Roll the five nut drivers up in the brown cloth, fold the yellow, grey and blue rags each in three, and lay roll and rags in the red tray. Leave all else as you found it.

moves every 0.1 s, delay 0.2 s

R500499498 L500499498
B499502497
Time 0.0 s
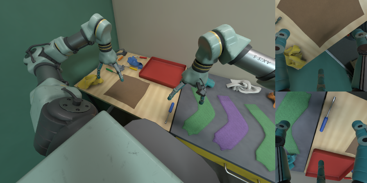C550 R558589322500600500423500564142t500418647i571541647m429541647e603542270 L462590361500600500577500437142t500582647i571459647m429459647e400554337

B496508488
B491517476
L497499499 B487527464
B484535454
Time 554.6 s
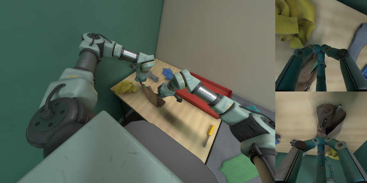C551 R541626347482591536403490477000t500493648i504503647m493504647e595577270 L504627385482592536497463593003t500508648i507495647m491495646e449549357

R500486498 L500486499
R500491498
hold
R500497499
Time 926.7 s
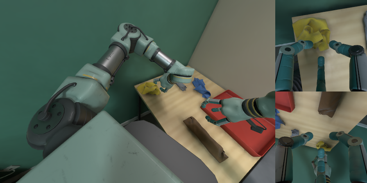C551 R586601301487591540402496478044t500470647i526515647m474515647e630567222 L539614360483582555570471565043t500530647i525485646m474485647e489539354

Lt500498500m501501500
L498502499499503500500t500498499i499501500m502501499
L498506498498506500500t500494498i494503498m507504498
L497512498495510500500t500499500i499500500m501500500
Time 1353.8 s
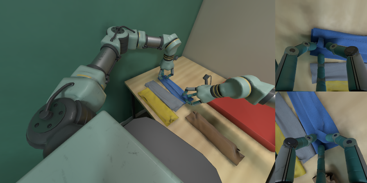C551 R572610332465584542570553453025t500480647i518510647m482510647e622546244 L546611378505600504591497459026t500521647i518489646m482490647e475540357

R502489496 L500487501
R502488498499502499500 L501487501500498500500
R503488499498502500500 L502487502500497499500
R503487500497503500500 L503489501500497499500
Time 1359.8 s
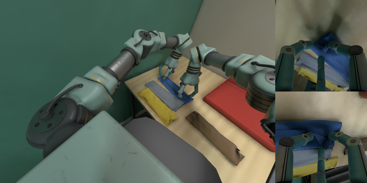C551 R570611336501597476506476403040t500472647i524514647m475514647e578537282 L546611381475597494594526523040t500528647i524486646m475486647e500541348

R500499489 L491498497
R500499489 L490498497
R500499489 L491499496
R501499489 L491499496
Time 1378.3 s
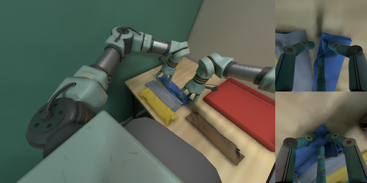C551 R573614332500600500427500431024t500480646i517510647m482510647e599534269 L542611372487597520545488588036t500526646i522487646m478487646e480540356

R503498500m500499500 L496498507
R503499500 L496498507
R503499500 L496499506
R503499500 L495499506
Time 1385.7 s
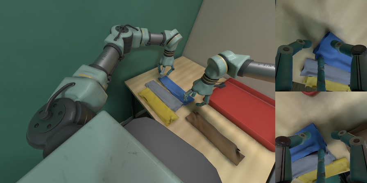C551 R577608325500600500452500412052t500466646i530517647m470517647e604529263 L545608383500600500600500503050t500533646i528484647m472483646e479539356

R500506498 L500506499
R500507498 L499506499
R501506499 L499506498
R501506499 L499505498
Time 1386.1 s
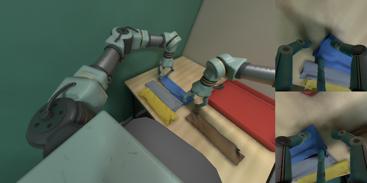C551 R577611325500600500452500412052t500466646i530517647m470517647e604530263 L545611383500600500600500503050t500533646i528484647m472483646e480541356

R500505498 L500504499
R500504498 L500503499
R500502498
L500500498
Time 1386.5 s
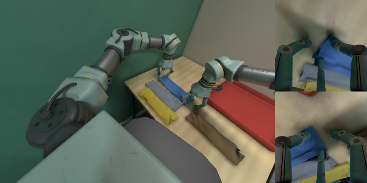C551 R578613325500600500452500412052t500466646i530517647m471517647e604532263 L544613383500600500600500503050t500533646i528484647m472483646e480542356

hold
hold
hold
Rt500504500i496498500m504499500 L500499498t500497500i496502500m503502500
R499500499i495497500m504498500 Lt500496500
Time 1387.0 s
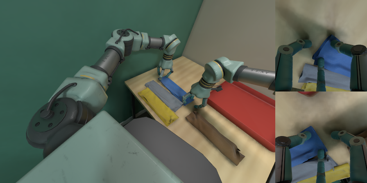C551 R578614325500600500452500412052t500466646i530517647m471516646e605533264 L545614383500600500600500503050t500533646i528484647m472483646e480543356

R499500500t500504500m504498500 L500499497i496502500m504503500
Rt500504500i495497500m504498500 L501499497t500496500i496502500m504502500
R499499500t500504500i495497500m504498500 L501499497t500496500i496502500m504502500
R499499500t500504500m504498500 L501499497t500496500i496502500m504502500
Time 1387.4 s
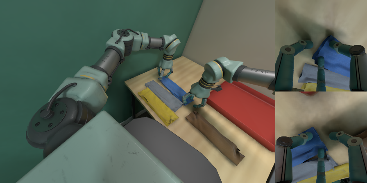C551 R577614326500600500452500412044t500470646i525515647m474515646e604533264 L545614383500600500600500503042t500529646i525486646m475485646e480543356

R499499500t500504500i495497500m504498500 Lt500496500i496502500m504503500
R499500500t500504500i495497500m504498500 L500499497t500496500i496503500m504503500
R499500500t500504500i495497500m504498500 Lt500496500i496503500m504503500
R499500500t500504500i495497499m504498500 L501499497t500496500i496503500m504503500
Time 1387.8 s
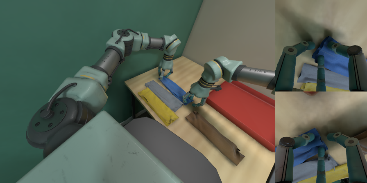C551 R577614326500600500452500412034t500474646i520512647m478513646e604533264 L545614382500600500600500503033t500525646i520488647m479488647e480543356

R499499500t500504500i495497499m504498500 Lt500496500i496502500m504503500
R499499500t500504500i496497500m504497500 L501499497t500496500i496502500m505503500
R499499500t500504500i496498500m504497500 L501499497t500496500i496502500m505503500
R499500501t500504500i496498500m504497500 Lt500496500i496502500m505503500
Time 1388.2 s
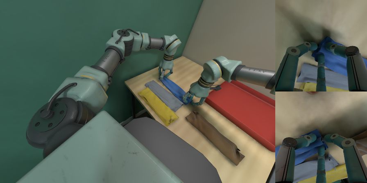C551 R577614327500600500452500412023t500479646i514508646m481511646e604533265 L545614382500600500600500503023t500520646i516491647m483490647e480543356

Rt500504500i496498500m504498500 L501499497t500496500i495502500m505503500
R499500500t500504500i496498500m504498500 Lt500496500i495503500m505503500
R499500500t500504500i496497500m504497500 L501499497t500495500i495503500m506503499
R499500500t500504500i496497500m504497500 Lt500495500i495503500m506504499
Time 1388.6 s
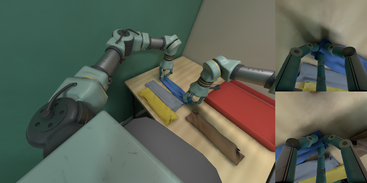C551 R577614327500600500452500412014t500484646i510506647m485509647e603533265 L546614381500600500600500503013t500516646i511493647m487493647e480543356

Rt500505500i496497500m504497500 Lt500494500i494504499m502502499
Rt500505500i495497500m504497500 Lt500495499i492504498
Rt500505500i494497500m505497500 Lt500495498i492504496m507505497
Rt500501500i493496499m506497500 Lt500490495i486507492m515509493
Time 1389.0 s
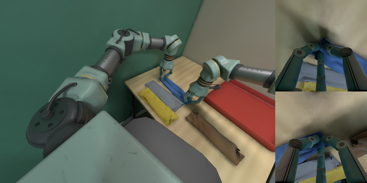C551 R576614328500600500452500412006t500487647i507504647m489507647e603533266 L546614381500600500600500503010t500513648i510495649m488492648e481542356

Rt500504498i494496497m505497498 Lt500486493i482510488m521513488
Rt500511495i487492492m512493493 Lt500485492i483510488m522513487
Rt500516492i481489486m518490488
Rt500517491i479488485m520489487
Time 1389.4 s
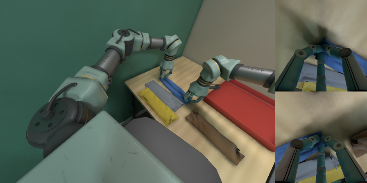C551 R576613328500600500452500412004t500488648i505503649m490506648e603533266 L546614381500600500600500503003t500511647i505496647m491494648e481543356

hold
Rm519489488
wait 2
R500499499 L500498499
R500497499 L500496499
R500494499 L500493498
R500492499 L499492498
R500491499 L499490498
R500491498 L499490498
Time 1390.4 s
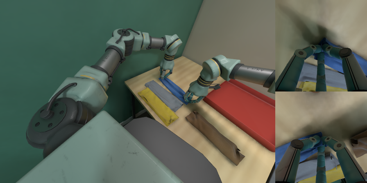C551 R576613328500600500452500412002t500489647i505503648m491505647e602533266 L546613381500600500600500503003t500511647i505497647m491494648e481542356

R500491499 L500490498
R500491499 L500492497
R500491499 L500492498
R499491499 L500491498
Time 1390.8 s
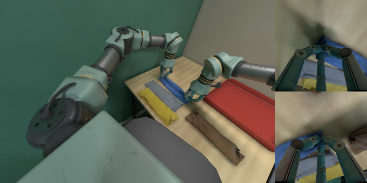C551 R576610328500600500452500412002t500489647i505503648m491505647e602531265 L546610380500600500600500503003t500511647i505497647m491494648e480540356

R500492499 L500491498
R500492499 L500491498
R500493499 L500492498
R500494499 L500493498
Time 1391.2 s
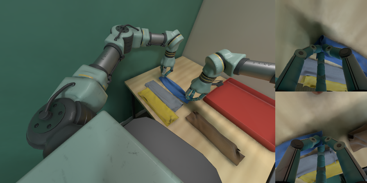C551 R576608328500600500452500412002t500489647i505503648m491505647e602529265 L546608380500600500600500503003t500511647i505497647m491495648e480539356

hold
R500498498
hold
hold
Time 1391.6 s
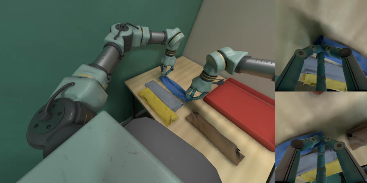C551 R576606328500600500452500412002t500489647i505503648m491505647e602528265 L546606380500600500600500503003t500511647i505497647m491495648e480537356

hold
hold
hold
hold
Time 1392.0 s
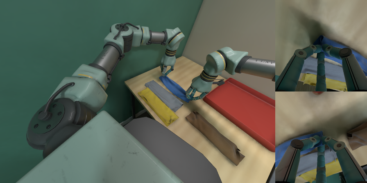C551 R576606328500600500452500412002t500489647i505503648m491505647e602528265 L546606380500600500600500503003t500511647i505497647m491495648e480537356

hold
hold
hold
hold
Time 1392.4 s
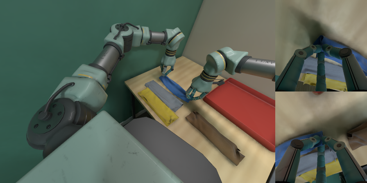C551 R576606328500600500452500412002t500489647i505503648m491505647e602528265 L546606380500600500600500503003t500511647i505497647m491495648e480538356

hold
hold
hold
hold
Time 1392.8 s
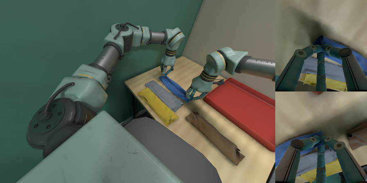C551 R576606328500600500452500412002t500489647i505503648m491505647e602528265 L546606380500600500600500503003t500511647i505497647m491495648e480538356

hold
hold
hold
hold
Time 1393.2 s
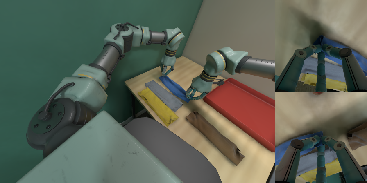C551 R576606328500600500452500412002t500489647i505503648m491505647e602528265 L546606380500600500600500503002t500511647i505497647m491495648e480538356

hold
hold
hold
hold
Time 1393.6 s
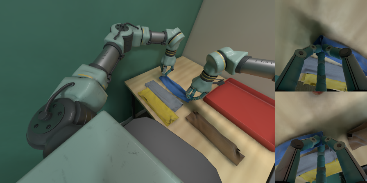C551 R576606328500600500452500412002t500489647i505503648m491505647e602528265 L546606380500600500600500503002t500511647i506497647m491495648e480538356

hold
hold
hold
Lm519510487
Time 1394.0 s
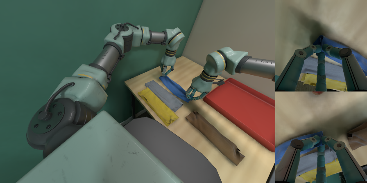C551 R576606328500600500452500412002t500489647i505503648m491505647e602528265 L546606380500600500600500503002t500511647i505497647m491495648e480538356

hold
hold
hold
hold
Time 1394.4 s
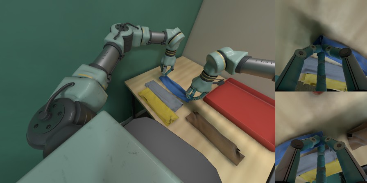C551 R576606328500600500452500412002t500489647i505503648m491505647e602528265 L546606380500600500600500503002t500511647i505496647m491495648e480538356

hold
hold
hold
hold
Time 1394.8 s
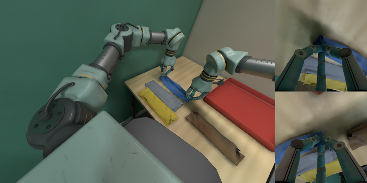C551 R576606328500600500452500412002t500489647i505503648m491505647e602528265 L546606380500600500600500503002t500511647i506496647m491496648e480538356

hold
hold
hold
hold
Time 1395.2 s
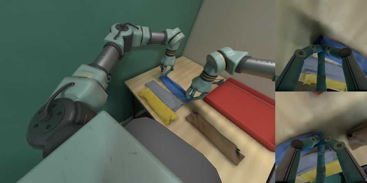C551 R576606328500600500452500412002t500489647i505503648m491505647e602528265 L546606380500600500600500503002t500511647i506497647m491496648e480538356

hold
hold
hold
hold
